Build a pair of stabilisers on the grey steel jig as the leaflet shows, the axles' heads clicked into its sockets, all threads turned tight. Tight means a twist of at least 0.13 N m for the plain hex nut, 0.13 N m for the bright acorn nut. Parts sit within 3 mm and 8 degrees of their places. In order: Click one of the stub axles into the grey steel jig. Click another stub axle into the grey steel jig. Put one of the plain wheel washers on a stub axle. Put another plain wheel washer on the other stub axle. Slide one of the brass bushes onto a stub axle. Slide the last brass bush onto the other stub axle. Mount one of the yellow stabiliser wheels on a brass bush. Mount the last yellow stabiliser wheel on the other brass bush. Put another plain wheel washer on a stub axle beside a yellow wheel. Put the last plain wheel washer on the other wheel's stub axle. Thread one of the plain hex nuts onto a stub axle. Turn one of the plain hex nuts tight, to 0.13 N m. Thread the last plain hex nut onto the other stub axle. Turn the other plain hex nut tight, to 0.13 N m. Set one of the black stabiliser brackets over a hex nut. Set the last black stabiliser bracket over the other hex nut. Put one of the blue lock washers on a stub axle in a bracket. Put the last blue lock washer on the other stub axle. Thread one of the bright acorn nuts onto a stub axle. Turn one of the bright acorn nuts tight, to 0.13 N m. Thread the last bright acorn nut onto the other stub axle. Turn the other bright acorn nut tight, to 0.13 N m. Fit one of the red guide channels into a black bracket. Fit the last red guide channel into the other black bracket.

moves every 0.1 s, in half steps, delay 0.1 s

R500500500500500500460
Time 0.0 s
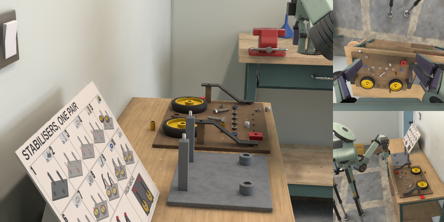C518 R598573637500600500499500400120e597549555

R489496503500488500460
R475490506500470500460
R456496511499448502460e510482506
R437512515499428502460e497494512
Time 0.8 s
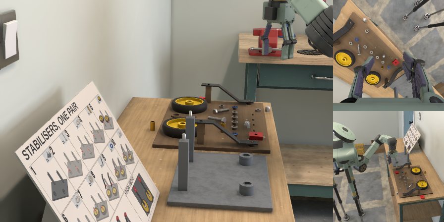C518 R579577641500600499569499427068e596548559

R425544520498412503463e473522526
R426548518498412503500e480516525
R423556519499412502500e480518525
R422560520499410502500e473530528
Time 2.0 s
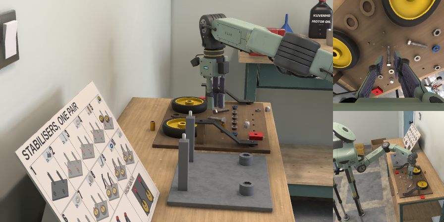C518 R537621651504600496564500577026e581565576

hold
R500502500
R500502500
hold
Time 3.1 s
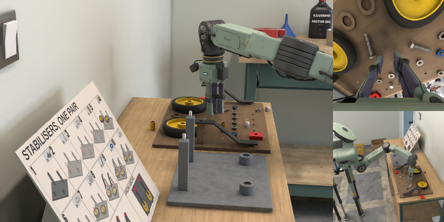C518 R536624651504600497562500578027e580567575

R459490463504480505500
R457498462504478505500
R472506476502486504500
R491508492
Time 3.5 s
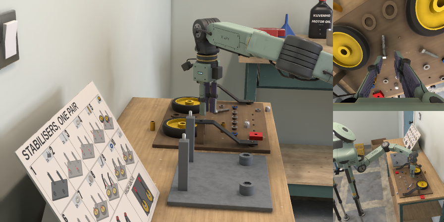C518 R529622644501600499551500586030e581566571

hold
R500502500
hold
hold
hold
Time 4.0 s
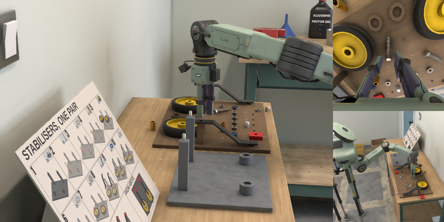C518 R528623643500600500550500587030e581566570

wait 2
R500506500
R500514500502498501500
R500520500
R500522500
R500518500
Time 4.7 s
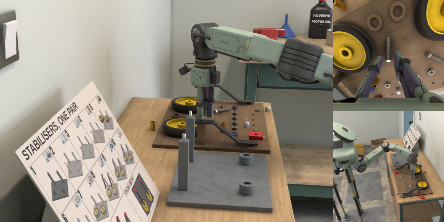C518 R528625643499600500549500587030e581567570

R498512499
hold
hold
R500500500500500500480
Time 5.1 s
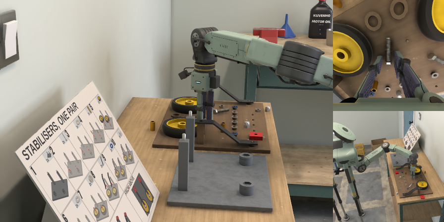C518 R527628643500600500549500587030e581569569

hold
hold
hold
hold
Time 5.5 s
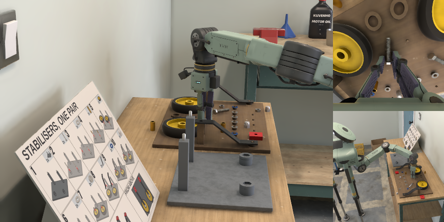C518 R527628643500600500549500587019e581569569

hold
hold
hold
R500498500
R500488500
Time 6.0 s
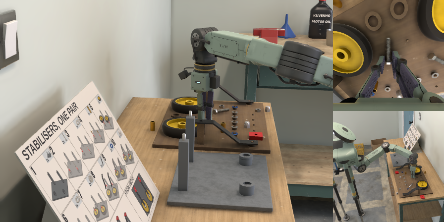C518 R527628643500600500549500587018e581569569

R504478500
R523480505502500501500
R541494509502500504500
R543510510504500505500
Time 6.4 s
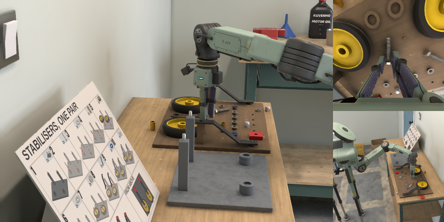C518 R531625644499600501549500587018e582567569

R534518509
R518518504502500501500
R506512501
hold
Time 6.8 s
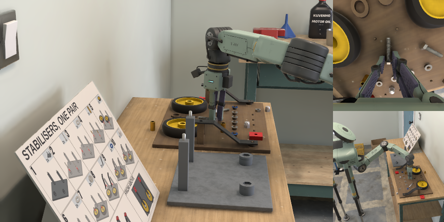C518 R536628645496600502549500587018e583566565

R500504500500500500511
hold
hold
hold
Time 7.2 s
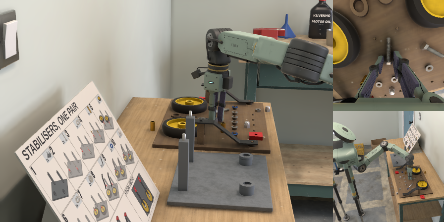C518 R536629645496600502549500587028e583567565

R500496500
R500476500e497506501
R495460504501500498497e492514505
R472472516495500490500e480516549
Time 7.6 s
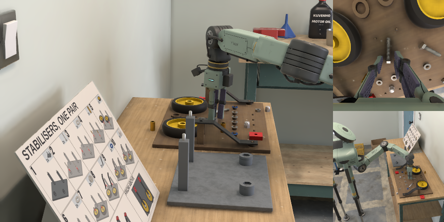C518 R536625645496600503549500587029e583567565

R453496527487500483500e471518590
R464510525489500487500
R487510511
hold
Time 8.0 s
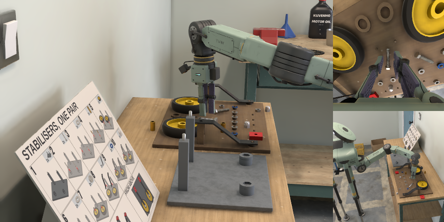C518 R529624649506600497549500587026e578571577

R501502498
R500502500
hold
hold
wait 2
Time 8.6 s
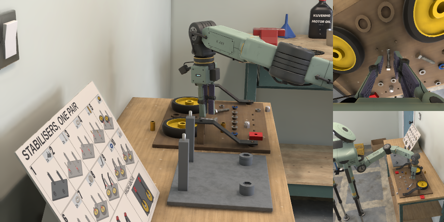C518 R529625649505600497549500587026e578571577

R501506498498502499500
R504514498
R503518499
R500516500
R500512500
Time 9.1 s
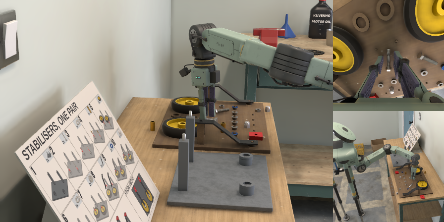C518 R530627649505600496550500587026e578572577

R500510500500500500473
R500506500
hold
hold
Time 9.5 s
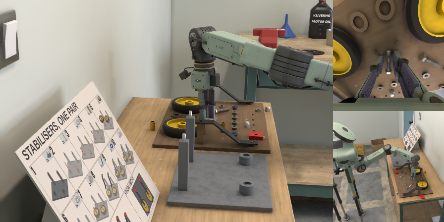C518 R530629649505600496550500587021e578573577

hold
hold
hold
hold
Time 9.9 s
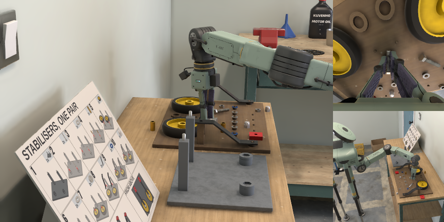C518 R530629649505600496550500587009e578573577

hold
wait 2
R500492500
R500480496
R503456480504500505500
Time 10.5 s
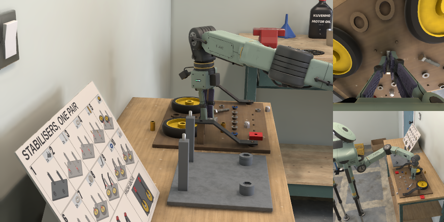C518 R530628649505600497550500587008e578572577

R504436458509502512500
R508434425514502523500
R510446399519502530500e564478354
R514462382524504533500e572522336
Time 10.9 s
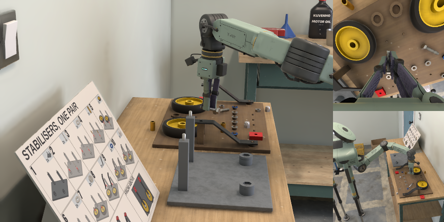C518 R531616637492600504551501586008e583566564

R512472376523504535500e583550337
R510480380523502535500
R512484381523502535500
R513488379525504536500
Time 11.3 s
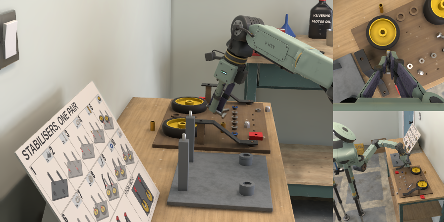C518 R535610612466592520552501585008e603573530

R513492379526504534500
R512494376526504534500
R512496376525504536500
R513498379525504536500
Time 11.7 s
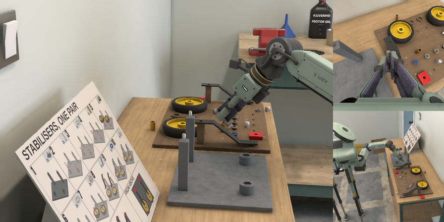C518 R538608585444574537555500584008e632593508

R513500375526502537500
R512504376528504536500
R512506376526504534500
R513508375526502534500
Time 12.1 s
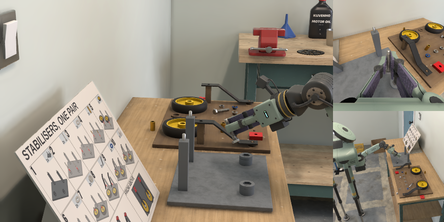C518 R542609559428548550557500582008e658622506

R515508376528502536500
R513512379526504534500
R513518383524504533500
R512526400522502530500
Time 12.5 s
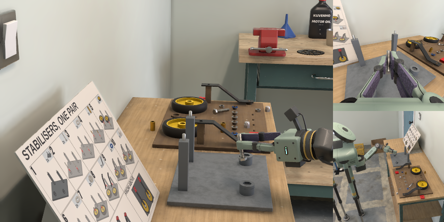C518 R546611533421517558559500581008e668647517

R508530421519502523500
R502522462509502512500
R500512488
R499504502
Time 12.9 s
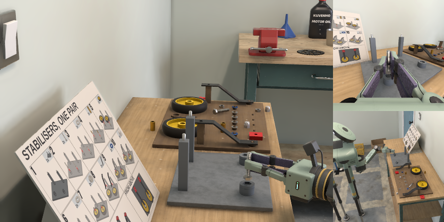C518 R548616519420499560560500580008e666657525

R499502502
hold
hold
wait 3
R499504502
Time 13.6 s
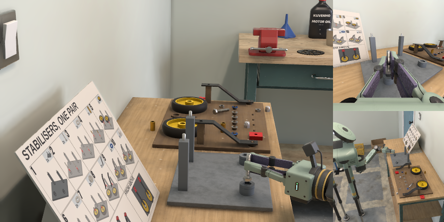C518 R548616519420500560560500580008e666657525

R501510503499500497500
R502512501
R500512500
R500514500
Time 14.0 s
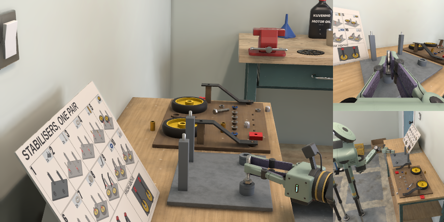C518 R548618519420501560560500580008e667657525

R500518500
R500520500
R499522502
R499524502
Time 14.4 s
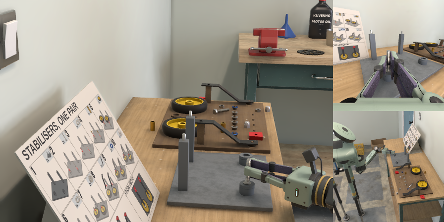C518 R548620519420499560560501580008e666659527

hold
hold
hold
R499512502
R499504502
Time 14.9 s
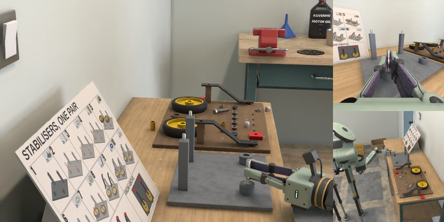C518 R548620519420498559559501580008e666660527

R500498500
R502492501
hold
R502490501
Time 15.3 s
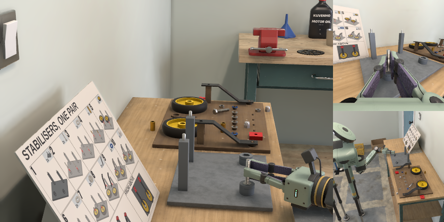C518 R548620519420501560560500580008e666659526

hold
hold
R502496501501500503519
R502498501
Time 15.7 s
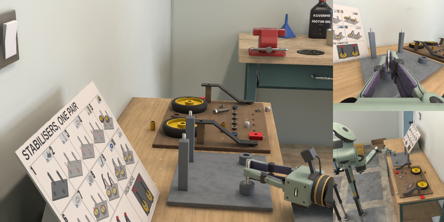C518 R548620519420502560560500580008e667658526

hold
R499502502
R498482499
R500456500
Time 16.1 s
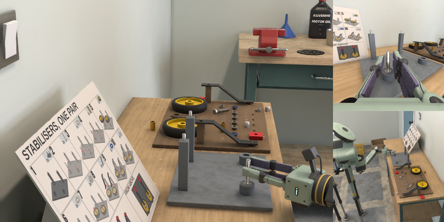C518 R548619520420501560560500580027e666658526

R500438500
R500434507498502499500
R502448543492514490500
R502468585484530481500
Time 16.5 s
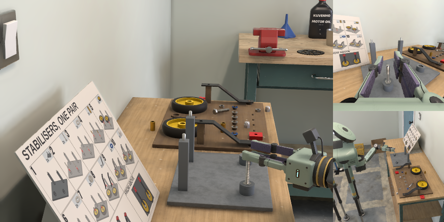C518 R548608520420501561561501580027e665652521

R504486617475540475500
R505496627472546476500
R505504630469546479500
R505506627467546482500
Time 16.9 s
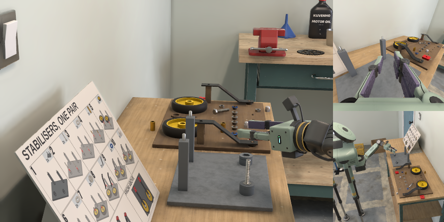C518 R548604542441524577580500561027e658638512

R506508632464548483500e419416483
R506508625463546487500
R505510627463546491500
R504510624464546494500
